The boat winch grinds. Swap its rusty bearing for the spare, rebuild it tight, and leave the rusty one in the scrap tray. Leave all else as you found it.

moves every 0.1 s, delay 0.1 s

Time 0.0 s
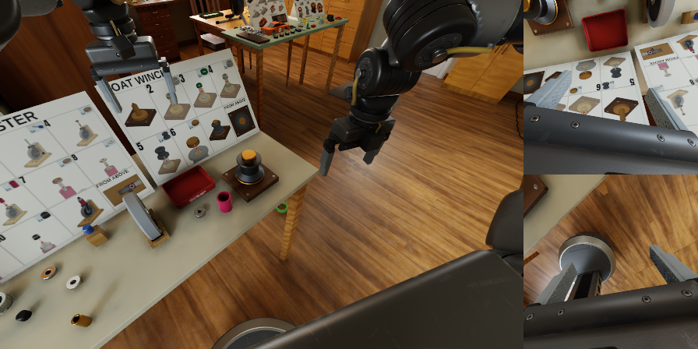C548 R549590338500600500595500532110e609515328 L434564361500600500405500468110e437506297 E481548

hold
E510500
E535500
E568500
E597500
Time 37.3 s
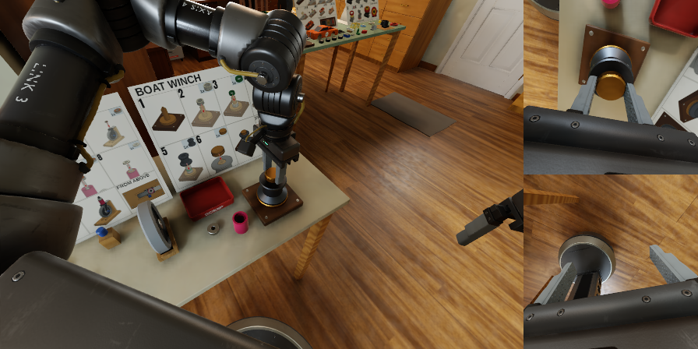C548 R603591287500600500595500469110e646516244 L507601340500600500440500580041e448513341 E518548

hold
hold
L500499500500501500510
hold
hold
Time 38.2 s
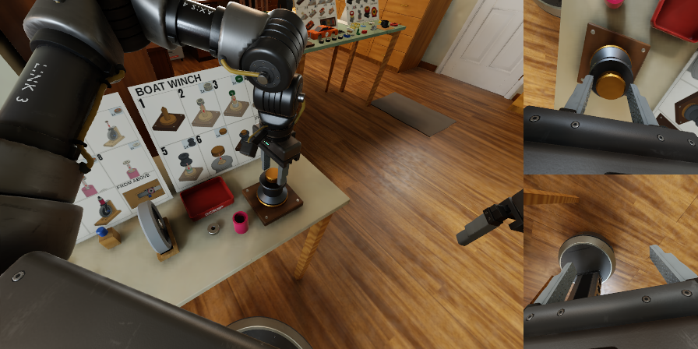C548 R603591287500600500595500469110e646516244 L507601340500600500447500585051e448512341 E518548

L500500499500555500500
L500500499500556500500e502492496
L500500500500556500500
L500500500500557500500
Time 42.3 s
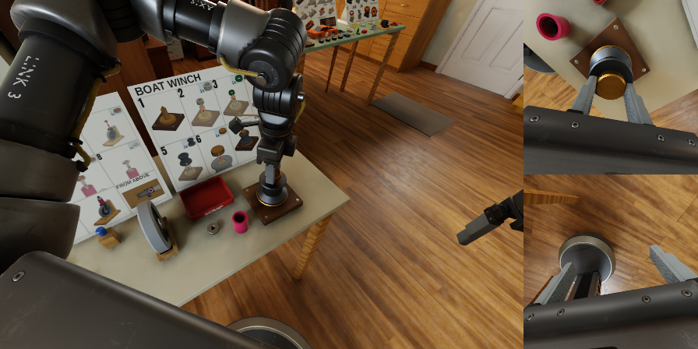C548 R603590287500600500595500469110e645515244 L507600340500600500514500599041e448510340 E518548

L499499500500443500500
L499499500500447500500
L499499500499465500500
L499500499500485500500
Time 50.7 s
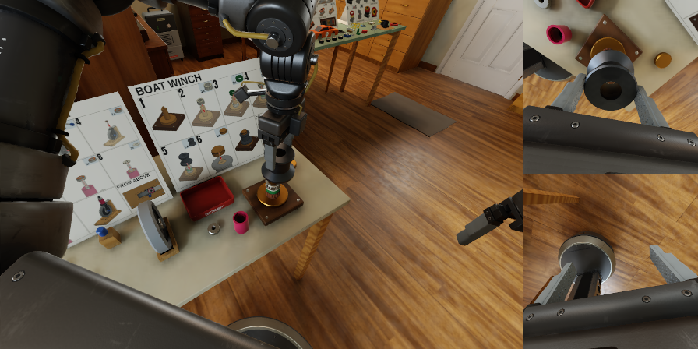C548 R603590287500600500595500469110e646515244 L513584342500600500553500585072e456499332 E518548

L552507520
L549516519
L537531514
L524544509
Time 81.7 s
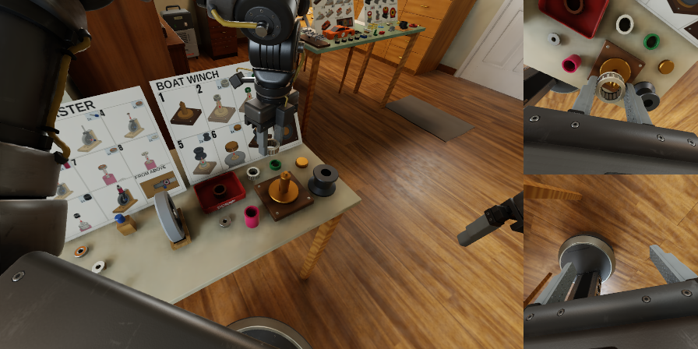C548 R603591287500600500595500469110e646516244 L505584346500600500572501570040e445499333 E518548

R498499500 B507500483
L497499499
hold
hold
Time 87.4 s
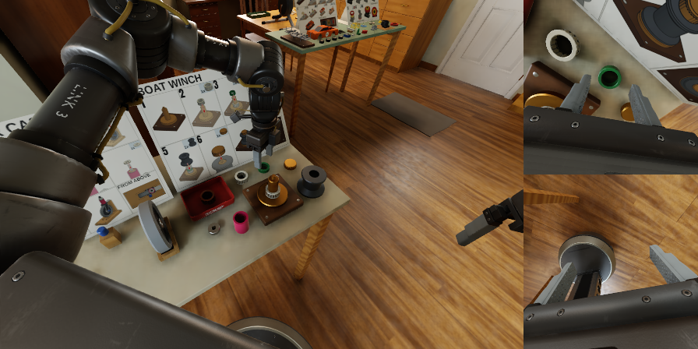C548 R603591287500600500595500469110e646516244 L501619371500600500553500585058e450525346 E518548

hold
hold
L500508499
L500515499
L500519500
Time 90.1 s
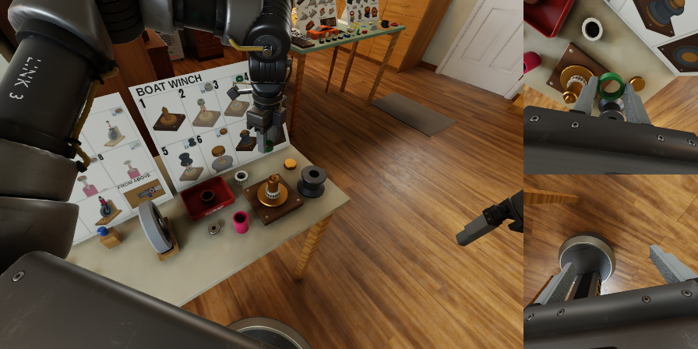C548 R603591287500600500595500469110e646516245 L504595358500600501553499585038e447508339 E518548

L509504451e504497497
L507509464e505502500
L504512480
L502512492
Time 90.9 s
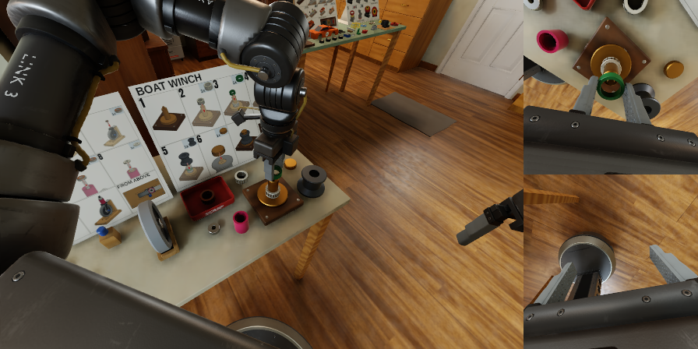C548 R603590287500600500595500469110e646516244 L507599340500600500553500585038e449508339 E518548

L499512500
L499516501
L499515501
L500514500
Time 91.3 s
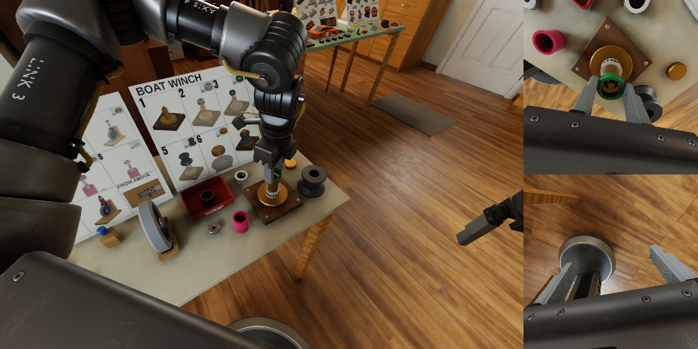C548 R603590287500600500595500469110e646516244 L507603340500600500553500585038e450512341 E518548

L500515499
L500517499
L500519500
L500516500
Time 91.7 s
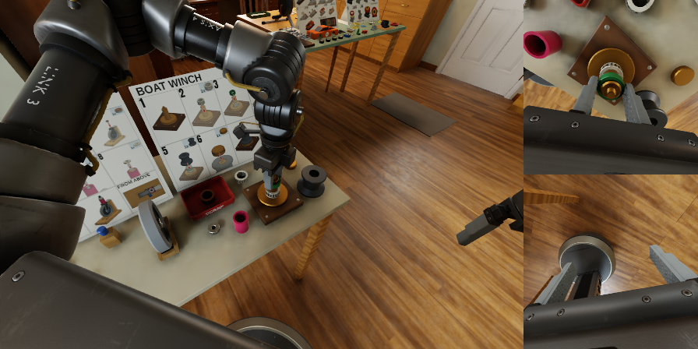C548 R603590287500600500595500469110e646516244 L507609340500600500553500585038e451517343 E518548

L500511500
L500505500
hold
L500500500
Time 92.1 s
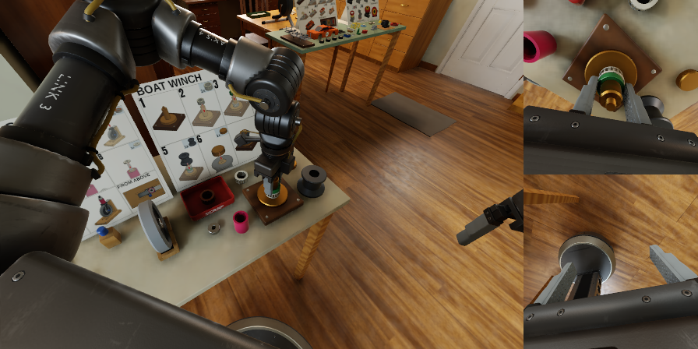C548 R603590287500600500595500469110e646516244 L507613340500600500553500585038e451519343 E518548

hold
hold
L500500500500500500520
hold
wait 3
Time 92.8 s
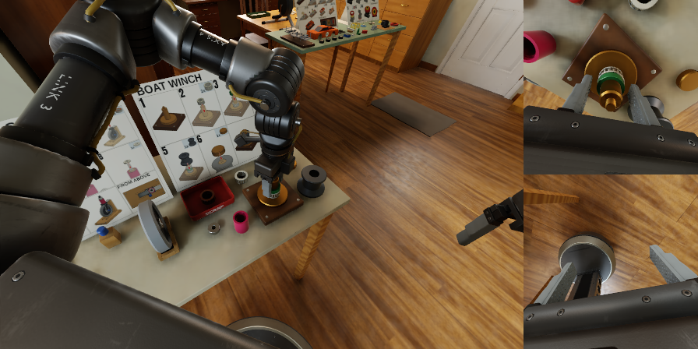C548 R603590287500600500595500469110e646516244 L507613340500600500553500585058e451519343 E518548

hold
L499494500
L499484500
L499469501
L498456501e491469487
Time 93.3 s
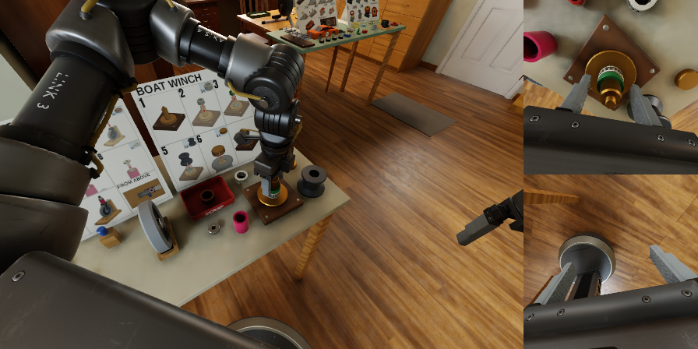C548 R603590287500600500595500469110e646516244 L507610340500600500553500585058e450515342 E518548

L489457509
L473470521
L461488532
L455500537
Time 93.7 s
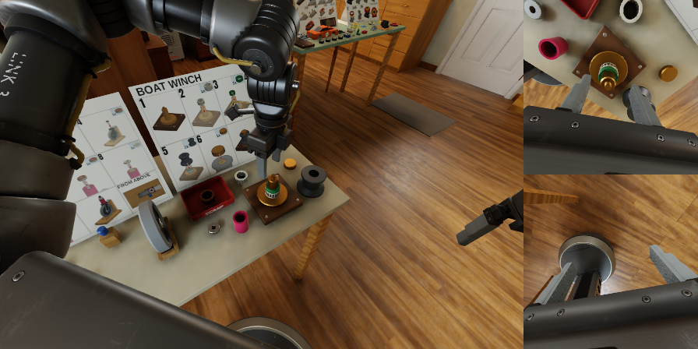C548 R603591288500600500595500469110e645516245 L500595346500600500553500585058e439507339 E518548

L458513535e467509503
L466528528e476517507
L478540518e487525511
L488547509e495529513
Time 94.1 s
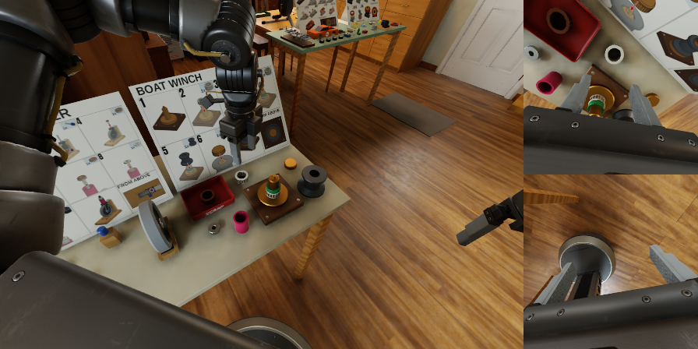C548 R603590288500600500595500469110e646516244 L486602358500600499553500585058e430514342 E518548

L496542503
L500529501
L501516500
hold
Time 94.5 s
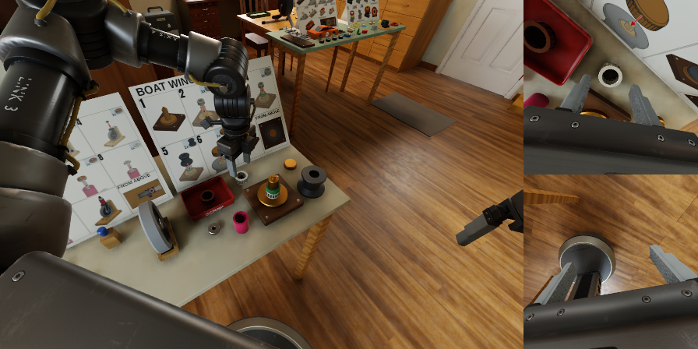C548 R603591287500600500595500469110e646516244 L484617360500600500553500585058e430522345 E518548

hold
hold
L499510499
L499519499
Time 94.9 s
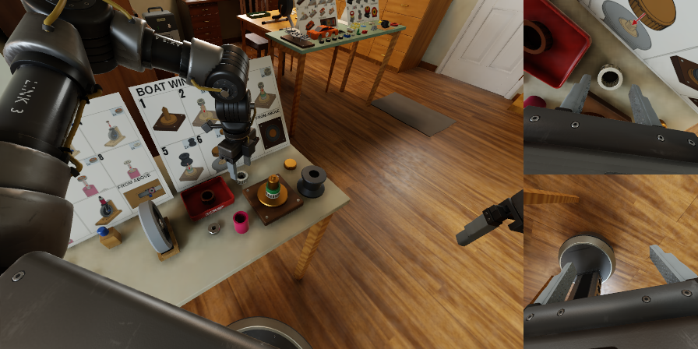C548 R603591287500600500595500469110e646516244 L484619360500600500553500585058e430523345 E518548

L499523499
L500519500
L500511500
L500504500
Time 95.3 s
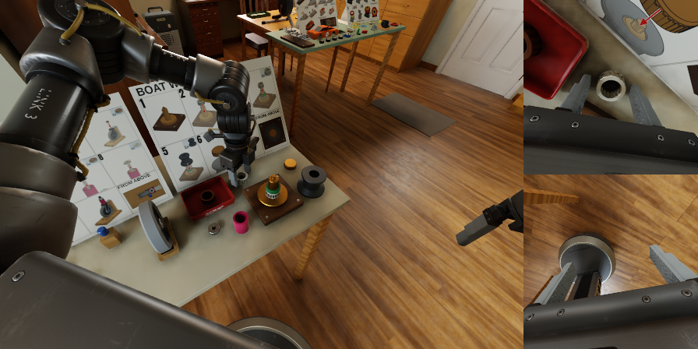C548 R603591287500600500595500469110e646516244 L484626360500600500553500585058e431528347 E518548

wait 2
L500500500500500500460
L500500500500500500460
L500500500500500500460
L500500500500500500460
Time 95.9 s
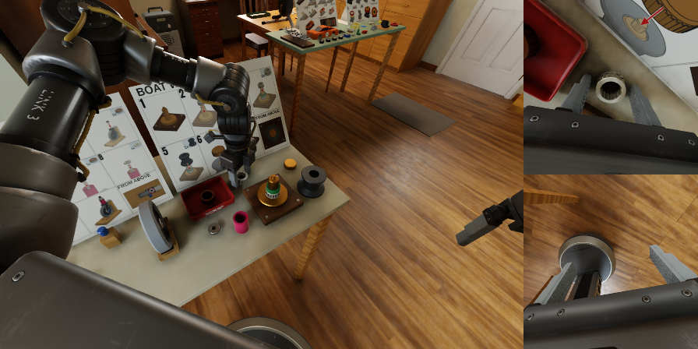C548 R603591287500600500595500469110e646516244 L484627360500600500553500585044e431528347 E518548

L500500500500500500460
hold
L500498500
L500490500
L500479500
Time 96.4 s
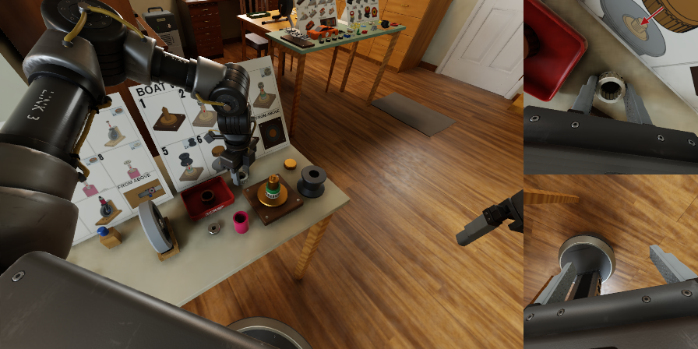C548 R603591287500600500595500469110e646516244 L484626360500600500553500585040e431528347 E518548

L500464500e495474491
L500453499e495468488
L502446497e497465486
L506447494e500467486
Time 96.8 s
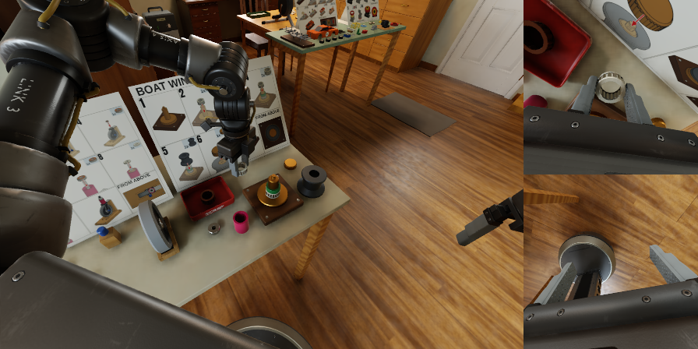C548 R603591287500600500595500469110e646515244 L484611360500600500553500585040e429516343 E518548

L518455486e511471488
L529466477e521477490
L538481469e530485494
L541493466e534492497
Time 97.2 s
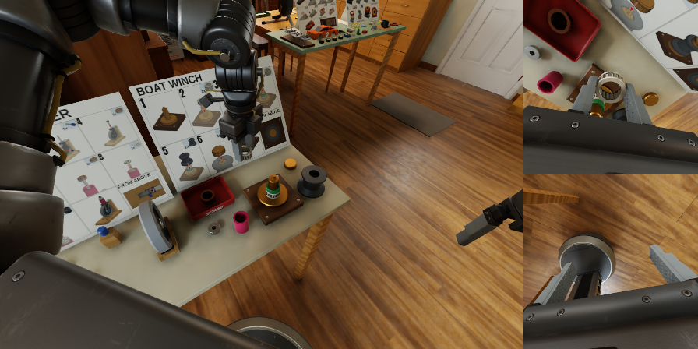C548 R603591287500600500595500469110e646516244 L492595353500600500553500585040e436507339 E518548

L538502468
L532506473
L521510483
L510511492
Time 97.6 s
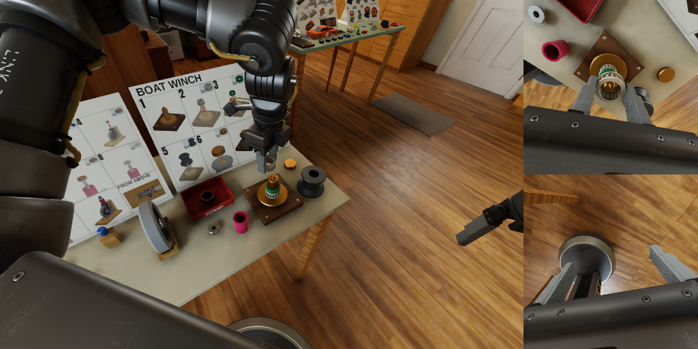C548 R603591287500600500595500469110e646516244 L506596341499600500553500585040e448507339 E518548

L503508498
L500503499
hold
hold
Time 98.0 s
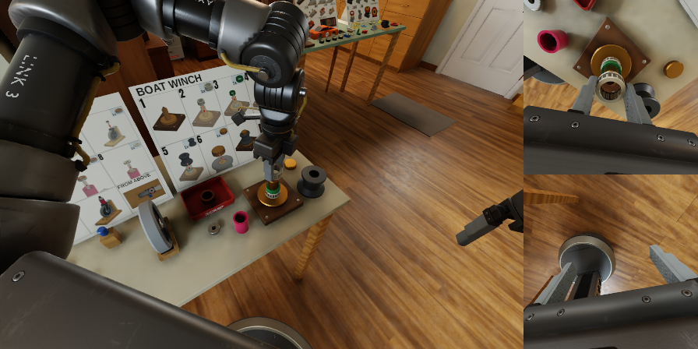C548 R603591287500600500595500469110e646516244 L507599340500600500553500585040e449509339 E518548

hold
L500506501
L500512502
L500516501
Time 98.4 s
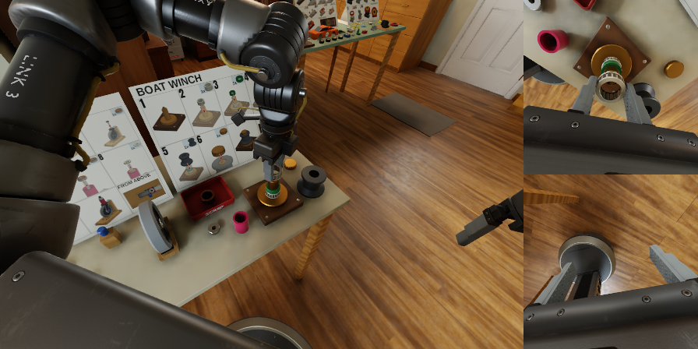C548 R603591287500600500595500469110e646516244 L507600340500600500553500585040e449510340 E518548

L500516500
L500516500
L500515500
L500513500
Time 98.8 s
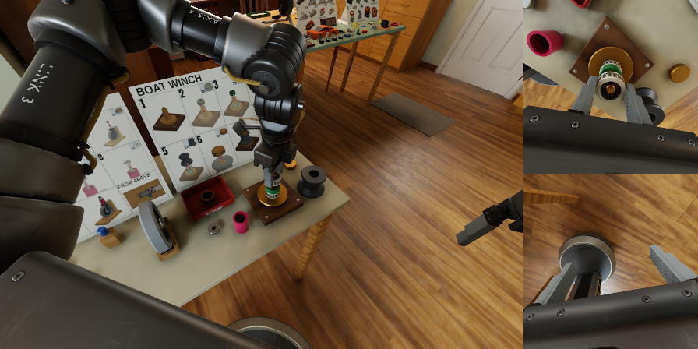C548 R603591287500600500595500469110e646516244 L507606341500600500553500585040e450515342 E518548

L500511500
hold
hold
hold
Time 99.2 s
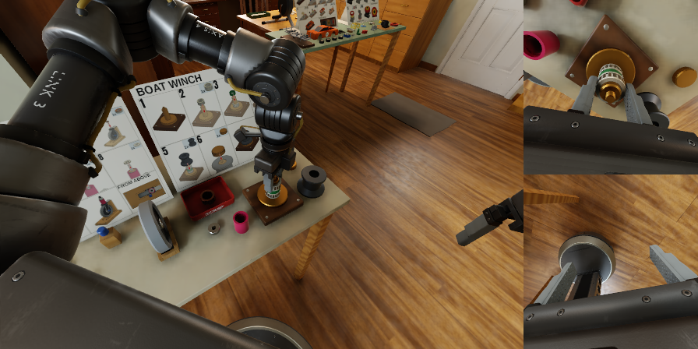C548 R603591287500600500595500469110e646516244 L507610341500600500553500585040e451517343 E518548

L500500500500500500540
L500500500500500500540
L500500500500500500540
L500500500500500500533
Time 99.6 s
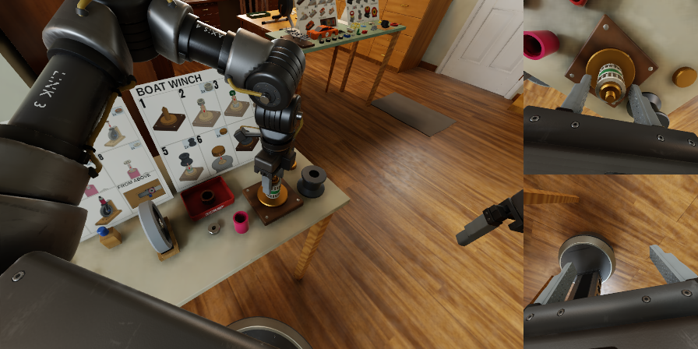C548 R603591287500600500595500469110e646516244 L507610341500600500553500585071e451517343 E518548

hold
hold
L499494500
L499484500e497486494
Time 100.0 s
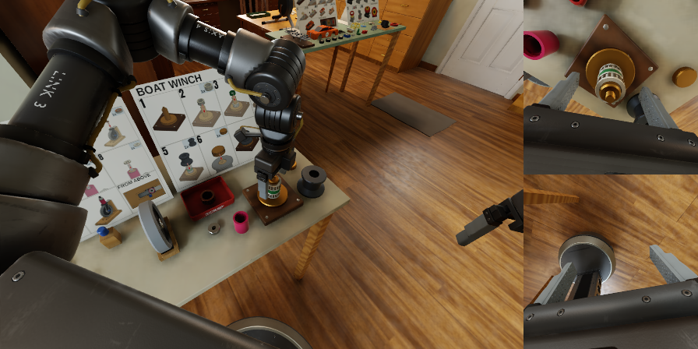C548 R603591287500600500595500469110e646516244 L507610341500600500553500585090e451517343 E518548

L503471501
L510462503
L524465508
L539480515
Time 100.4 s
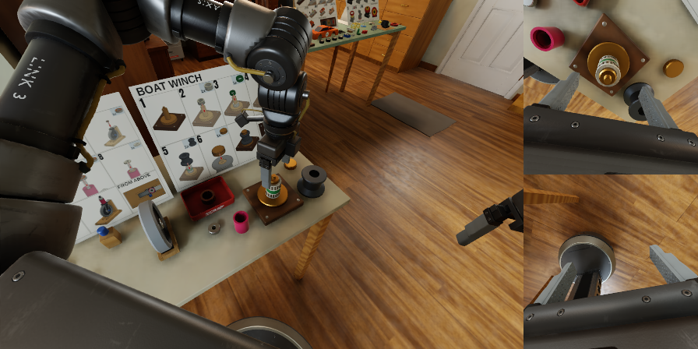C548 R603591288500600500595500469110e646516245 L511597342500600500553500585090e453508339 E518548

L551495520
L554505521
L548514519
L536525514
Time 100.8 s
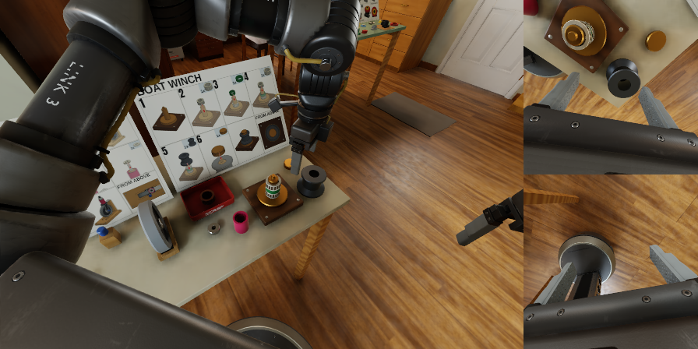C548 R603591287500600500595500469110e645516244 L531597350499600499553501585090e473512334 E518548

L522530509501500499500e525520498
L510527505e512515501
L503517502e503510503
hold
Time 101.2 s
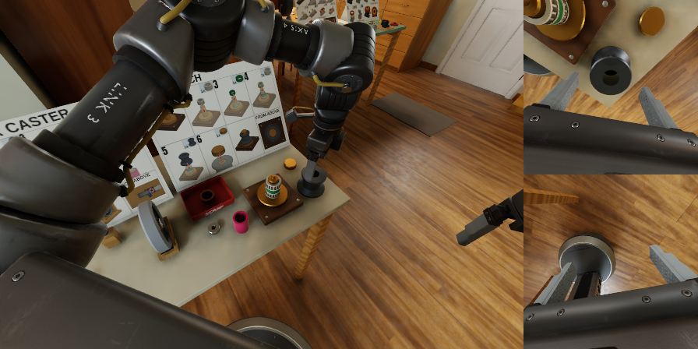C548 R603591287500600500595500469110e646516244 L537607352500600500553500585090e480518334 E518548

hold
hold
L500510500
L500520500
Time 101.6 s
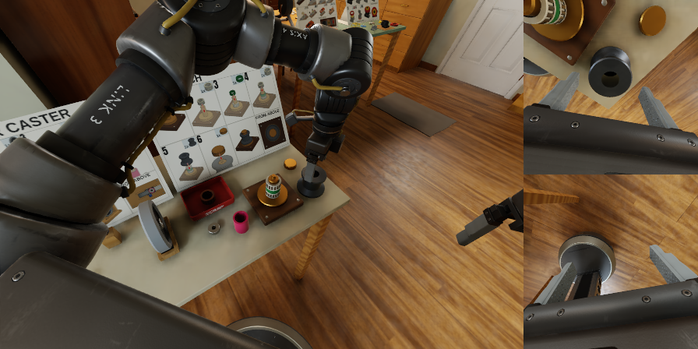C548 R603591288500600500595500469110e646516244 L537608352500600500553500585090e480519335 E518548

L499524500
L500519500
L500511500
hold
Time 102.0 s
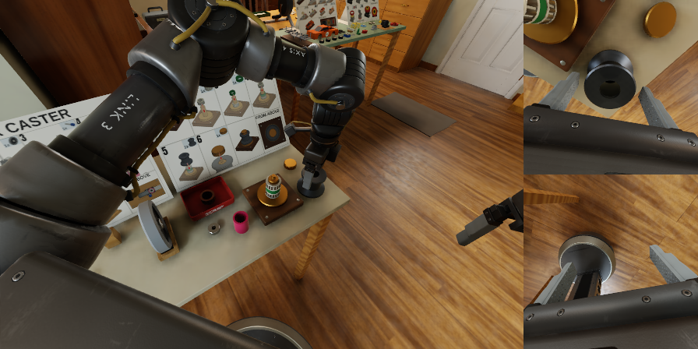C548 R603591287500600500595500469110e646516244 L537616352500600500553500585090e481524336 E518548

hold
hold
L500500500500500500460
L500500499500500500460
L500500499500500500460
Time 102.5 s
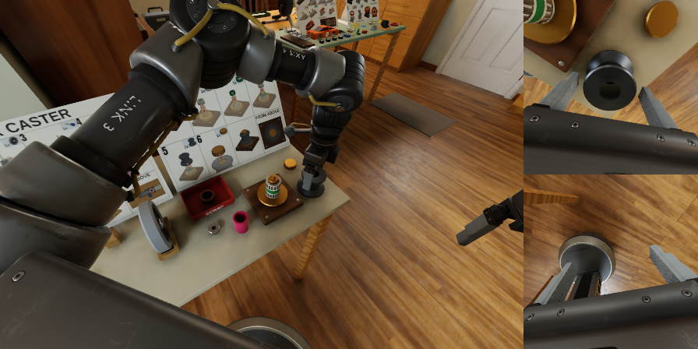C548 R603591287500600500595500469110e646516244 L537616352500600500553500585082e481525336 E518548

L499500500500500500460
L499500500500500500460
L499500500500500500490
L500494500500500500490
L500484500500500500490
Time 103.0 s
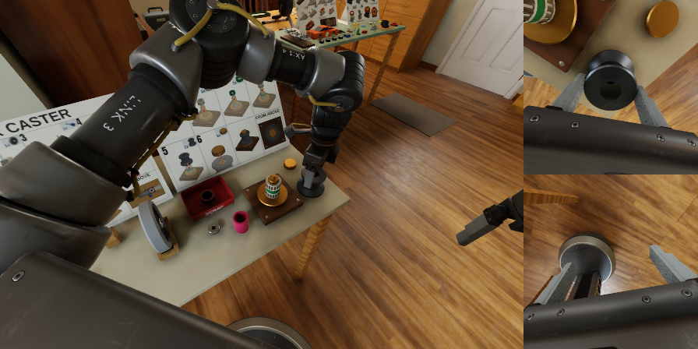C548 R603591287500600500595500469110e646516244 L537616352500600500553500585072e480524336 E518548

L500469500
L500456500
L498447499
L494444497e492463485
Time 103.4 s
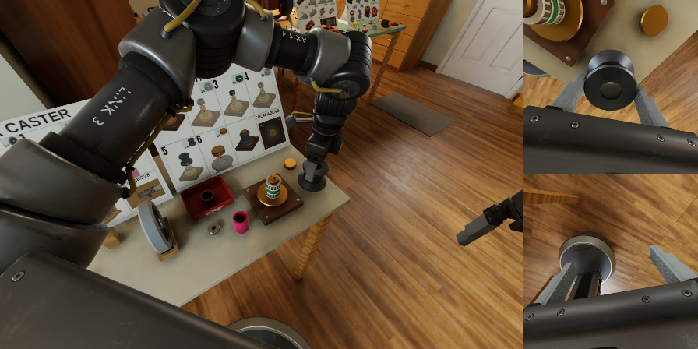C548 R603591287500600500595500469110e646516244 L537603352500600500553500585072e479515333 E518548

L484450494e481464489
L470460488e466467496
L457474483e454470500
L450488481e447477503
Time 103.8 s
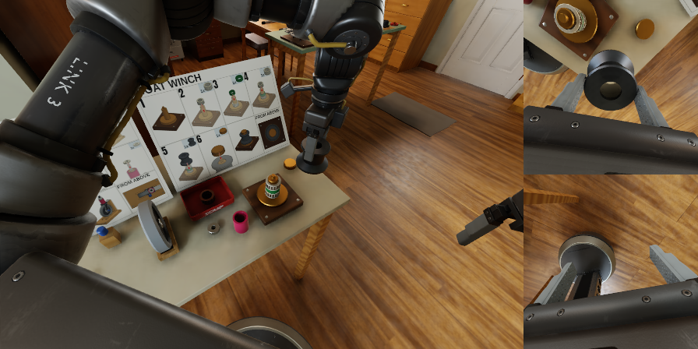C548 R603591287500600500595500469110e645516244 L529586349500600501553499585072e467502331 E518548

L449498480e448487505
L454503481e453495506
L465507486e466500506
L481511492e483504506
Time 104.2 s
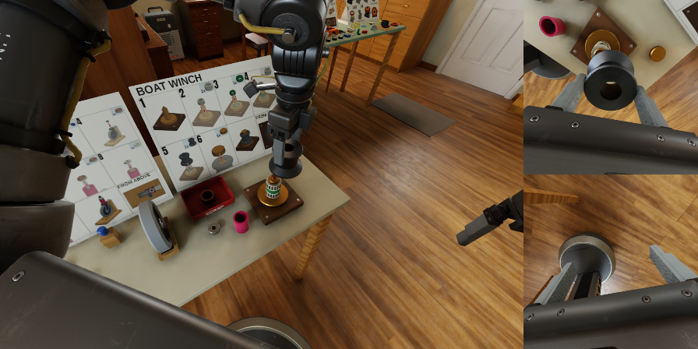C548 R603590287500600500595500469110e646516244 L511585342501600500553499585072e449498333 E518548

L493511497
L499506499
hold
L499499499
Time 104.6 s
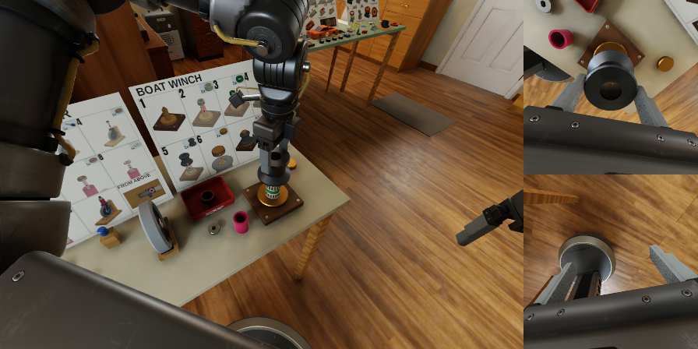C548 R603591287500600500595500469110e646516244 L507588340500600500553500585072e448500334 E518548

hold
L499500500
L500506500
L500513500
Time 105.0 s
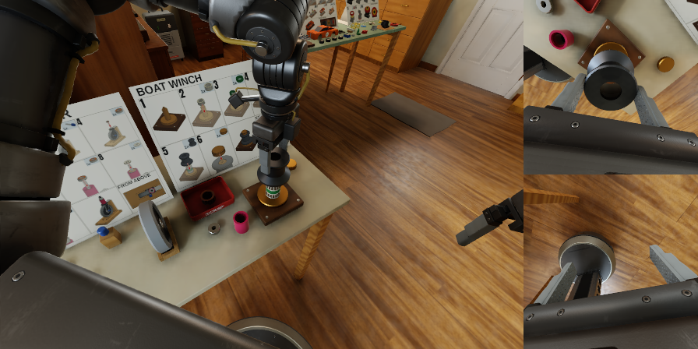C548 R603591287500600500595500469110e646516244 L507589340500600500553500585072e448501335 E518548

L499516499
L499517500
L500518500
L500521500
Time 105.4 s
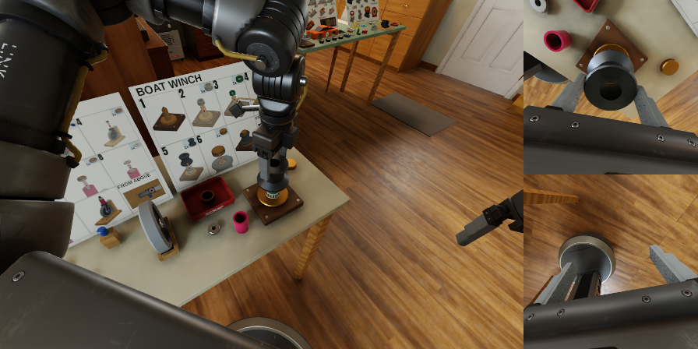C548 R603591287500600500595500469110e646516244 L507595340500600500553500585072e448505337 E518548

L500526499
L499527499
L499522500e505512505
L500514500
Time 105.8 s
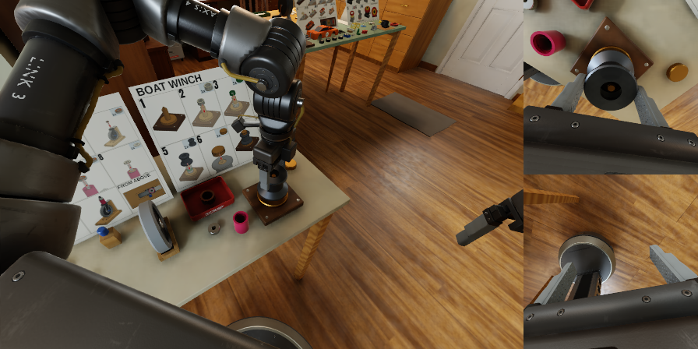C548 R603591287500600500595500469110e646516244 L507606340500600500553500585072e450512340 E518548

hold
hold
hold
L499501500500500500518
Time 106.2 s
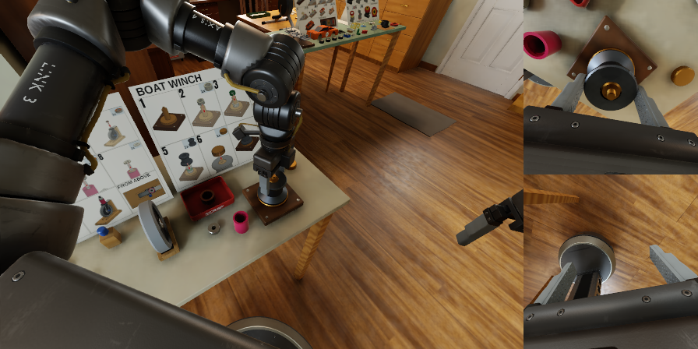C548 R603591287500600500595500469110e646516244 L507608340500600500553500585072e451512341 E518548

hold
hold
hold
L500498500
L500488500
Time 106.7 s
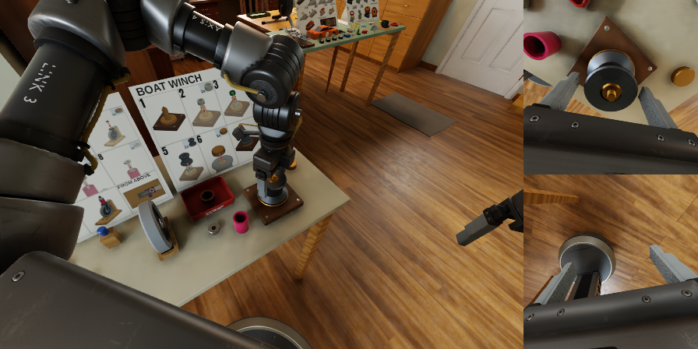C548 R603591287500600500595500469110e646516244 L507608340500600500553500585090e451512341 E518548

L501476502
L506468512
L512467524
L519478539
